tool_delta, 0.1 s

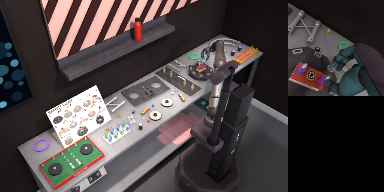R 547 1426 2105, -3 100 2, -53 -3 84, 28, tips 15 26 124, 24 68 125, 6 69 125, -10 41 63, -22 40 57. Base. Camera 1588, -1 67 75, 100 1 0

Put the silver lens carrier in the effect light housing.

R500500495500500500501t500499500i500500500m500500500r500500502l500500502 B500500500
